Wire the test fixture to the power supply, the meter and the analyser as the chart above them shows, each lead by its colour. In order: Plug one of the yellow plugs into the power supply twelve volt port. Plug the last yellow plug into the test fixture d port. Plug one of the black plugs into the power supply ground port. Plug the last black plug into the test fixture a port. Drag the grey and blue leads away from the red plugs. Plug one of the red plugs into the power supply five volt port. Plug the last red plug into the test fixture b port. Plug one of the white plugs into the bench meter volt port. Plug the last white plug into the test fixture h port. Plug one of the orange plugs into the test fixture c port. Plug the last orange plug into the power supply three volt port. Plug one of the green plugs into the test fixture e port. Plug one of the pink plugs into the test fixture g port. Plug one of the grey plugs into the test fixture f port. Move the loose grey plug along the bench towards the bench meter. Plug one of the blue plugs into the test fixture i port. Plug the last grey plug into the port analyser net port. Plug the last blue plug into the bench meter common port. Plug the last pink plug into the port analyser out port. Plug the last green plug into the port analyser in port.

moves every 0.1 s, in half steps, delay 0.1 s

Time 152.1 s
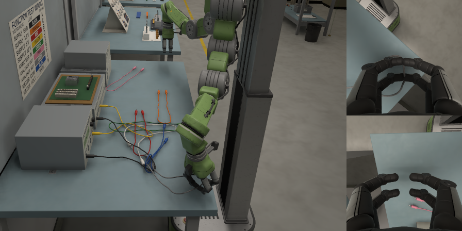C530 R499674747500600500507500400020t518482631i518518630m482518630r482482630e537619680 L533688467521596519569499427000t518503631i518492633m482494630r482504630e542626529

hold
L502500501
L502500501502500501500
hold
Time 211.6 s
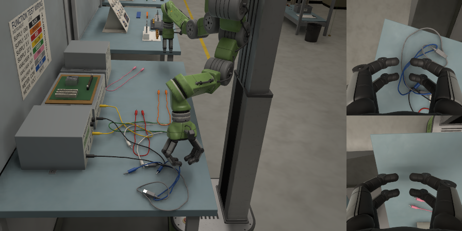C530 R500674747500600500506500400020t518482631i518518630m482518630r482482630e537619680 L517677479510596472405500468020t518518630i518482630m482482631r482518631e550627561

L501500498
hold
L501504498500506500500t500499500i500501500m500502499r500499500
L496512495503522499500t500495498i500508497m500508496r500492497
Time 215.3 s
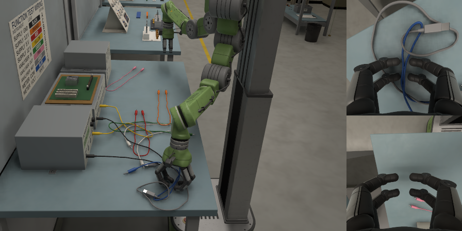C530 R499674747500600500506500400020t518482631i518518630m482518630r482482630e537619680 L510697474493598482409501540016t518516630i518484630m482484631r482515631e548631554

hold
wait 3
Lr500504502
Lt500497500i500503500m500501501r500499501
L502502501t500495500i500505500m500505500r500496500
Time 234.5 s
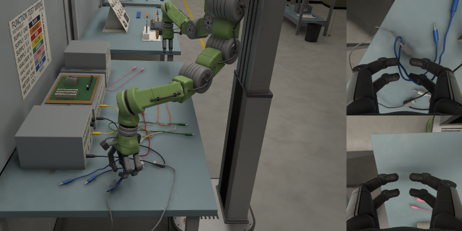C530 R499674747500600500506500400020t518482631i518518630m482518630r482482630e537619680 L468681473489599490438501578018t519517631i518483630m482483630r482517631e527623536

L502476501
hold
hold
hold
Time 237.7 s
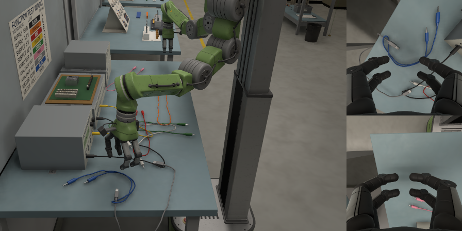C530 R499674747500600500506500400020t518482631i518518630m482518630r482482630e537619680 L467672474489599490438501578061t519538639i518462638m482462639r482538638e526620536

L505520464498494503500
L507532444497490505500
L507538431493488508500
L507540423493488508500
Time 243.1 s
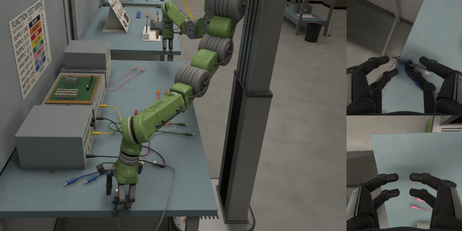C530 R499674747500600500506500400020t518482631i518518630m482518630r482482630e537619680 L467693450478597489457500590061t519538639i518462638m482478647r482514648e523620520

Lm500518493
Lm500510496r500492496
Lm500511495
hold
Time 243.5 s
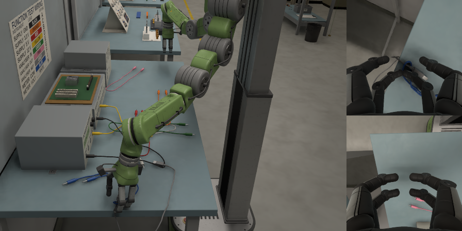C530 R499674747500600500506500400020t518482631i518518630m482518630r482482630e537619680 L467694449478597489457500590061t519538639i518462638m482490644r482503642e523620520

Lm500512494
Lm500513494
hold
Lm500513494
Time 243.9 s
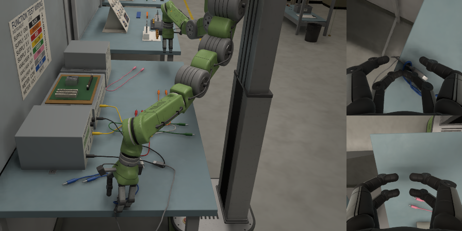C530 R499674747500600500506500400020t518482631i518518630m482518630r482482630e537619680 L468694449478597489457500590061t519538639i518462638m482491644r482503642e523620520

Lm500514493
Lm500515493
hold
L501496503
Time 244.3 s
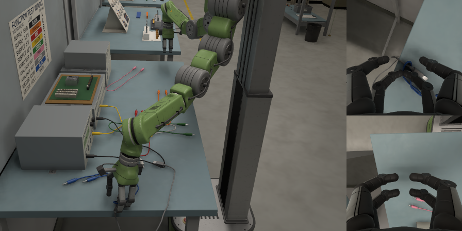C530 R499674747500600500506500400020t518482631i518518630m482518630r482482630e537619680 L468694449478597489457500590061t519538639i518462638m482491644r482504643e523620520

L502488504
L501482505
L501480505
L501486505
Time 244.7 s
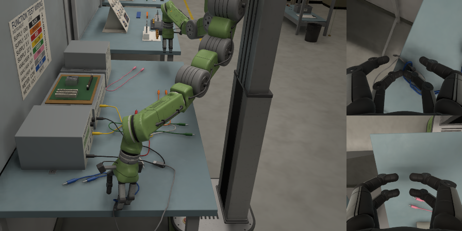C530 R499674747500600500506500400020t518482631i518518630m482518630r482482630e537619680 L468691450478597489457500590061t519538639i518462638m482492644r482504643e524621521

hold
hold
hold
hold
L493494512
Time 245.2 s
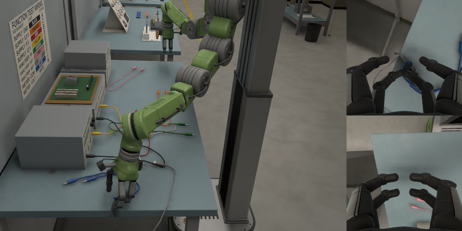C530 R499674747500600500506500400020t518482631i518518630m482518630r482482630e537619680 L467690450478597489457500590061t519538639i518462638m482492644r482504643e524620521

L484490521
L480490528
L479492529
L480494530
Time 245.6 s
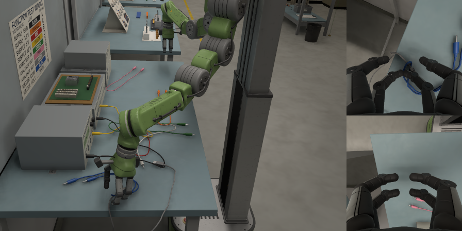C530 R499674747500600500506500400020t518482631i518518630m482518630r482482630e537619680 L464689454478597489457500590061t519538639i518462638m482492644r482504643e523621524

L483496534
L487500534
L487500534
L492502534
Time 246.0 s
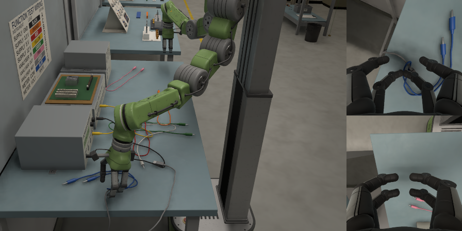C530 R499674747500600500506500400020t518482631i518518630m482518630r482482630e537619680 L460689461478597489457500590061t519538639i518462638m482492644r482504643e523623528

L496502532
L500502521
hold
hold
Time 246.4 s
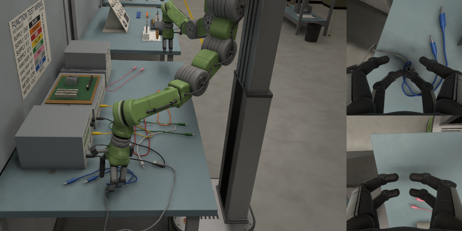C530 R499674747500600500506500400020t518482631i518518630m482518630r482482630e537619680 L459689466478597489457500590061t519538639i518462638m482492644r482504643e524624531

hold
hold
L499504486
L498508471
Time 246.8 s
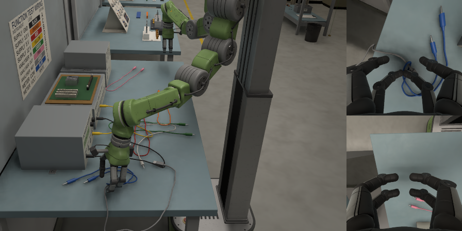C530 R499674747500600500506500400020t518482631i518518630m482518630r482482630e537619680 L459690465478597489457500590061t519538639i518462638m482492644r482504643e523624530

L497510461
L498510460
L498508460
L499508465
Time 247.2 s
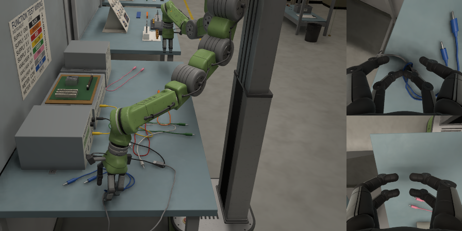C530 R499674747500600500506500400020t518482631i518518630m482518630r482482630e537619680 L458692457478597490457500590061t519538639i518462638m482492644r482504643e520621523

L500504479
hold
Lr500490495
hold
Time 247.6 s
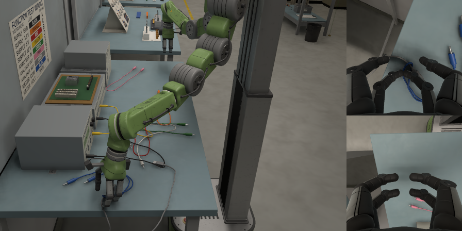C530 R499674747500600500506500400020t518482631i518518630m482518630r482482630e537619680 L458693454478597490457500590061t519538639i518462638m482492644r482504643e519620521

hold
Lm500487502r500508503
Lm500487503r500510504
hold
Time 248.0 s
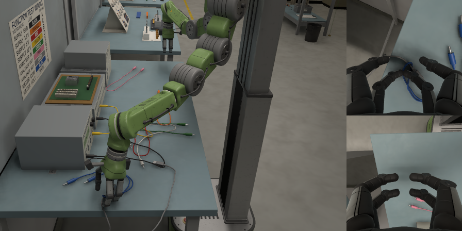C530 R499674747500600500506500400020t518482631i518518630m482518630r482482630e537619680 L458693454478597489457500590061t519538639i518462638m482485645r482508644e519620521

Lr500513503
Lr500505501
Lr500502500
Lm500499500r500498500
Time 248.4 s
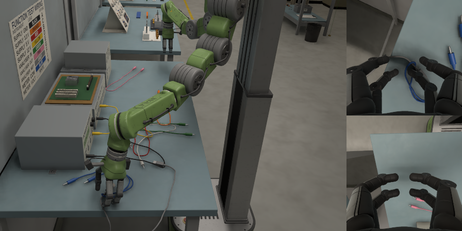C530 R499674747500600500506500400020t518482631i518518630m482518630r482482630e537619680 L458693454478597489457500590061t519538639i518462638m482479647r482516647e519620521

hold
hold
hold
L502484501
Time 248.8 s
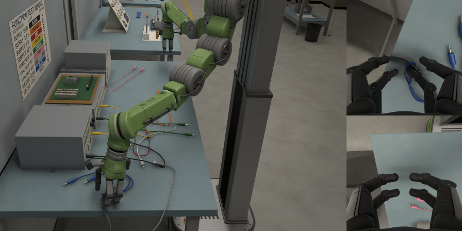C530 R499674747500600500506500400020t518482631i518518630m482518630r482482630e537619680 L458693454478597489457500590061t519538639i518462638m482479647r482514647e519620521

L502470501
L503460499
L502464501
L502476501
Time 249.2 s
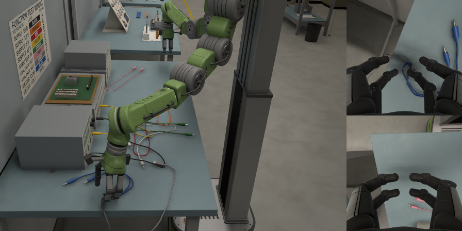C530 R499674747500600500506500400020t518482631i518518630m482518630r482482630e537619680 L458686454478597489457500590061t519538639i518462638m482479647r482514647e519619522

hold
hold
hold
Re500502500 L502484517500496500500t500498497i500506492m500483492r500524492e504496514
L503470539499490497500t500492492i500512492m500488485r500518485
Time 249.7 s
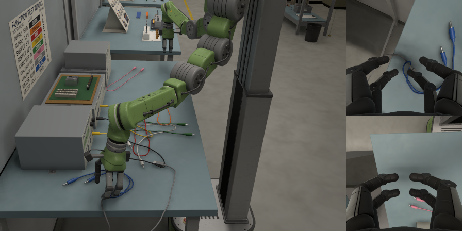C530 R499674747500600500506500400020t518482631i518518630m482518630r482482630e537619680 L458685455478597489457500590060t519538639i518462638m482478647r482515647e519618523

L504456569500482496500t500491492i500512494m500492485r500514485
L508454595501476494500t500493495i500511498m500503491r500500491
L506462614501472494500i500506499m500508496r500493496
L508480622502468492500t500499499i500506499m500510499r500490499
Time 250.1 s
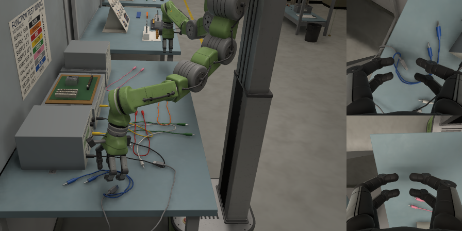C530 R499674747500600500506500400020t518482631i518518630m482518630r482482630e537619680 L459677470483598486445502583037t519528632i518476631m482471631r482529631e524622536

L508494627505468491500t500496499i500505499m500506499r500494499
L508498627505468491500t500493500i500504500m500505500r500495500
L508502627504468493500t500495500m500504500r500496500
L510502628504466493500t500496500
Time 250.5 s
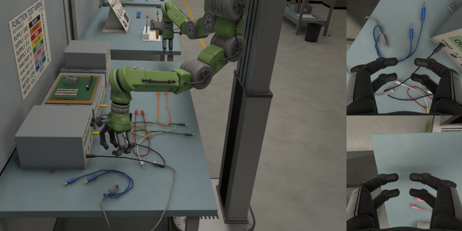C530 R499674747500600500506500400020t518482631i518518630m482518630r482482630e537619680 L460675493490598485429503571028t519525631i518481630m482478630r482522631e528624547

L509502629507466492500t500497500
L508500627507468492500t500499500
L510502628506468494500t500496498i500508497m500508497r500492497
L510502628506468494500t500498500i500501500m500501500r500499500
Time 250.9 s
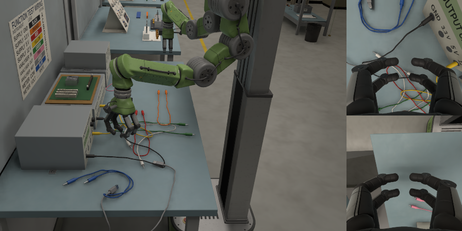C530 R499674747500600500506500400020t518482631i518518630m482518630r482482630e537619680 L462675522499599486414506550023t519520631i518482630m482482630r482518631e535626558

L510502628508466493500t500496499i500506498m500506498r500495498
L509502629508466493500t500500501i500497501m500497501r500504501
L511502630507468495500i500497501m500497501r500503501
L512504629509468496500
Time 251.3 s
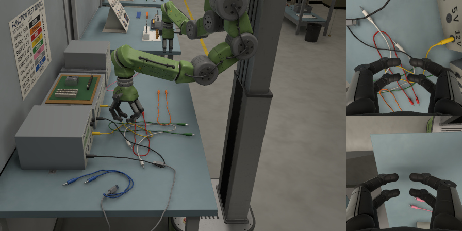C530 R499674747500600500506500400020t518482631i518518630m482518630r482482630e537619680 L464676549505599490404508529016t519517630i518485629m482485629r482515629e537627563

L510510628509468496500
L511520626509468496500
L510540616509470496500
L509558597508476498500
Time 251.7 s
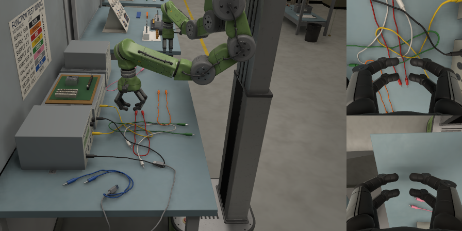C530 R499674747500600500506500400020t518482631i518518630m482518630r482482630e537619680 L466678573509600496401509509020t519518631i518482630m482482630r482518630e536629566

L505564563505484499500
L504554530
L502532508
hold
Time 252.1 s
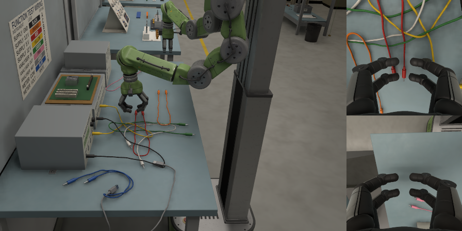C530 R499675747500600500507500400020t518482631i518518630m482518630r482482630e537619680 L467689587511599500401511497020t519518631i518482630m482482630r482518630e535634569

hold
L503500499
L503502499501500498500
L500516500501500489500
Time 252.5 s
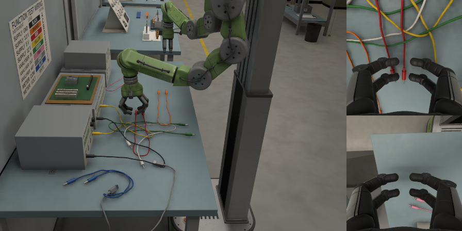C530 R499674747500600500506500400020t518482631i518518630m482518630r482482630e537619680 L467691587510599500401510498020t519518631i518482630m482482630r482518630e535635568

L500532500501502482500
L501538498501502487500
L502536497500500493500
L502522497
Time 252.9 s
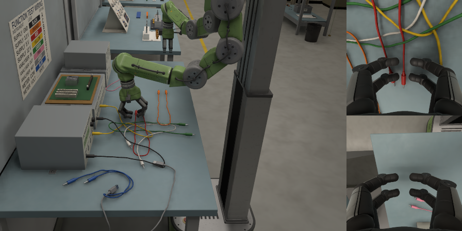C530 R499675747500600500506500400020t518482631i518518630m482518630r482482630e537619680 L467698587520598501402520498020t519518630i518482630m482482630r482518630e529635570

hold
Lr500503502
Lt500502502
Lr500503502
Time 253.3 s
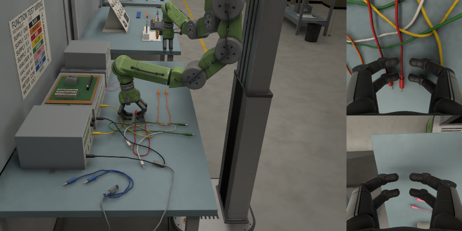C530 R500674747500600500506500400020t518482631i518518630m482518630r482482630e537619680 L467698587519598500402519498018t519517629i518482630m482482630r482516629e529635570

Lt500503503r500504503
Lt500496502i500505500m500505500r500498502
Lr500497502
Lr500497501
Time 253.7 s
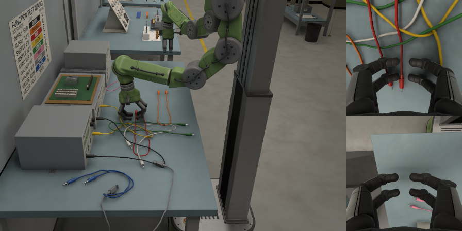C530 R499675747500600500506500400020t518482631i518518630m482518630r482482630e537619680 L466698587519598500402519498012t519513630i518485630m482485630r482514630e529635570

Lt500497501i500505500m500505500r500496501
Li500505500m500499500r500496501
Lt500497501i500505500r500496501
Lt500497501i500505500r500496501
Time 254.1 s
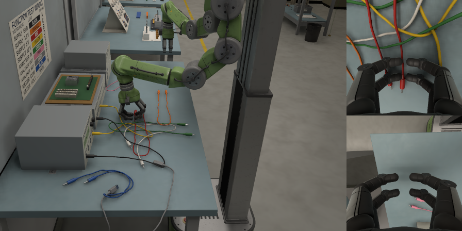C530 R499675747500600500506500400020t518482631i518518630m482518630r482482630e537619680 L466698587519598500402519498004t519510630i518490630m482487630r482510630e529635570

Lt500497500i500505500r500496500
Lt500497500i500505500r500496500
Lt500496500r500496500
Li500500501r500496501
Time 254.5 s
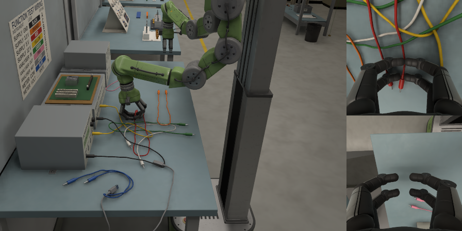C530 R499674747500600500506500400020t518482631i518518630m482518630r482482630e537619680 L466698587519598501402519498000t519507630i518493630m482486630r482506630e529635570

Lt500501500i500501500m500501500r500500501
Lt500497498i500506497m500506498r500496498
Li500507497
hold
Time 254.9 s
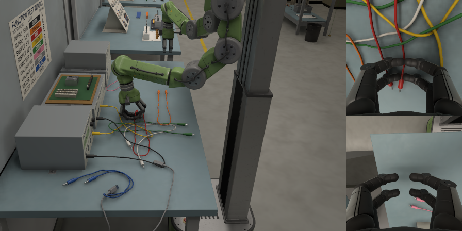C530 R499674747500600500506500400020t518482631i518518630m482518630r482482630e537619680 L466698587520598501402520498000t519507630i518493630m482487630r482505630e529635570

L506506497m500505498r500496498
L506504497t500496498i500508497m500506497r500495497
L505502499t500496497i500508496
L505500499t500495497i500509495m500507496r500493496
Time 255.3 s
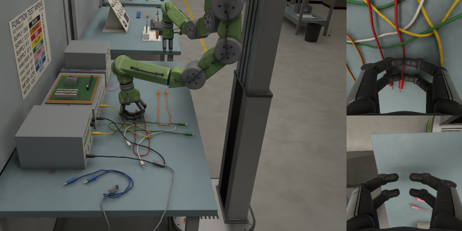C530 R499675747500600500506500400020t518482631i518518630m482518630r482482630e537619680 L467698587520598500402520498000t519507630i518494630m482487630r482505630e529635570

Li500510495m500508496
L505492499501500503500t500494496i500511494m500509495r500492495
L505476499500500512500t500493496m500510495r500491495
L504464498501500522500t500492495i500512493m500511494r500490494
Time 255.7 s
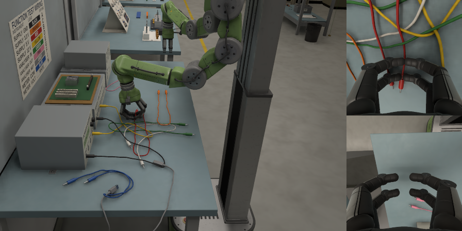C530 R499675747500600500506500400020t518482631i518518630m482518630r482482630e537619680 L467696587517599500401517498000t519507631i518494631m482488630r482505630e532635569

L504466498499500530500i500513492r500489493
L503476499498502527500t500491494i500514491m500512493r500488492
Lt500490493i500515490m500513493r500487492
Lm500514492r500486491
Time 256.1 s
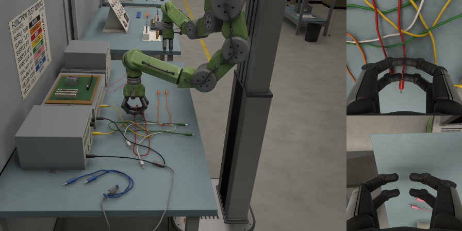C530 R500674747500600500506500400020t518482631i518518630m482518630r482482630e537619680 L467691587500600500400500499000t519507631i518494631m482488630r482505630e540637567

L499500497t500489493i500516489
Lt500489492i500517488m500515491r500485490
Lt500488491i500518487m500516490r500484489
Li500519487m500517490r500483489
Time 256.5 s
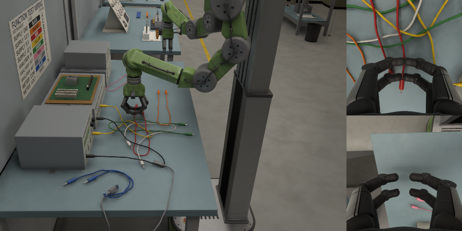C530 R499675747500600500506500400020t518482631i518518630m482518630r482482630e537619680 L466691587501600500400501499000t519506631i518494631m482488630r482505630e540637567

Lt500487490i500520486m500518489r500483488
Li500520485r500482487
Lt500486489i500521484m500519487r500481486
L502494497502498501500i500522484m500520487
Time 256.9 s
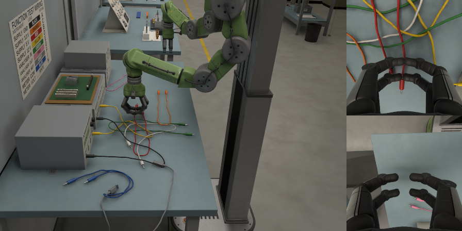C530 R499674747500600500506500400020t518482631i518518630m482518630r482482630e537619680 L467691587501600500400501499000t519506631i518494631m482489630r482505630e540637567

L502476492502494501500t500485489i500522483r500480485
L500456479500484500500t500485488i500523482m500521486r500479484
L499438449497464501500t500484487i500524481m500522485
L497436420496442500500r500478483
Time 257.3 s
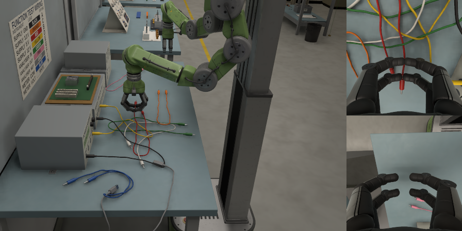C530 R499675747500600500506500400020t518482631i518518630m482518630r482482630e537619680 L466683582500600500401500486000t519506631i518494631m482489630r482505630e540635567

L496452399495426497500t500483486i500525479m500523484r500477482
L493470388495416497500i500526479
L490486384495412497500t500482486i500526478m500524483r500476481
L490496384496410495500t500482485i500527477m500525482r500475480
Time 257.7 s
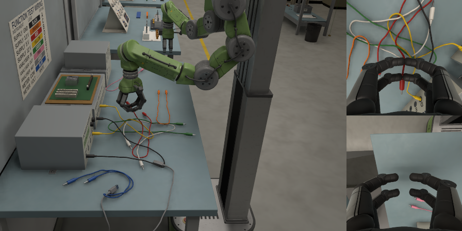C530 R499674747500600500506500400020t518482631i518518630m482518630r482482630e537619680 L465676561502600498425500434000t519506631i518494631m482489630r482505630e538633564

L491502387496412495500r500475479
L488508392496414495500t500481484i500528476m500526481r500474479
L487522398497418494500i500529475m500527480r500474478
L484534408498426496500t500480483i500529474m500527479r500473477
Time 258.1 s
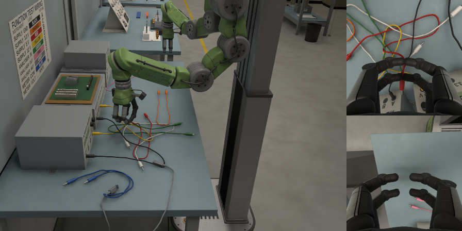C530 R499674747500600500506500400020t518482631i518518630m482518630r482482630e537619680 L462678538508600500477501403000t519506631i518494632m482489630r482505630e530633558

L475544423498440496500i500530473m500528478r500472476
L466548443497458498500t500479482i500531472r500472475
L458538469498478499500t500479481i500531471m500529477r500471474
L462524490i500532470m500530476
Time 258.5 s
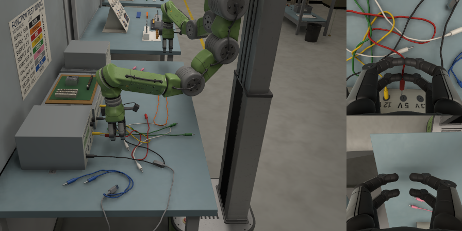C530 R499674747500600500506500400020t518482631i518518630m482518630r482482630e537619680 L455688526510599502510501401000t518506632i518494632m482489630r482505630e521634552

L479508500t500478480r500470473
hold
L502498501t500481484i500528476m500526481r500474479
L502498501499500502500t500485488i500524482m500521487r500479485
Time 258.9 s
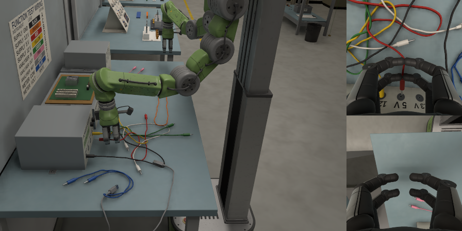C530 R499674747500600500506500400020t518482631i518518630m482518630r482482630e537619680 L452689526510600502510500401000t518506632i518494632m482489630r482504630e518634552

Lt500488491i500519487m500516491r500484489
Lt500491493i500515490m500512493r500487492
Lt500490492i500516489m500513492
Lt500489492i500517489m500514492r500486491
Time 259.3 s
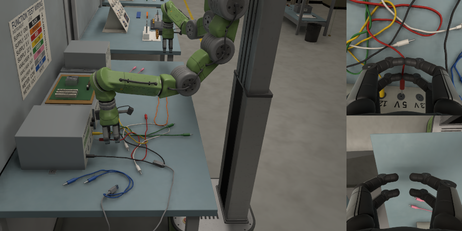C530 R499674747500600500506500400020t518482631i518518630m482518630r482482630e537619680 L452689526510600501511500401000t518506632i518494632m482489631r482505631e518634552

Li500517488m500515491r500485490
Lt500488491i500518487m500516490r500484489
Li500519487
hold
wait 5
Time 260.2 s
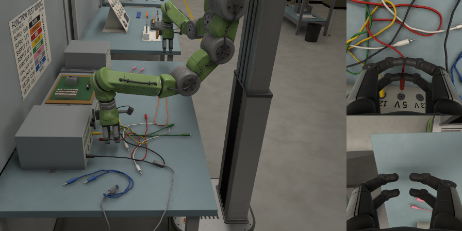C530 R499674747500600500506500400020t518482631i518518630m482518630r482482630e537619680 L452689526509600501511500401000t518506632i518494632m482489631r482504631e518634552

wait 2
L490504497500504500500
L481506496501506498500
L477508496
L479506497
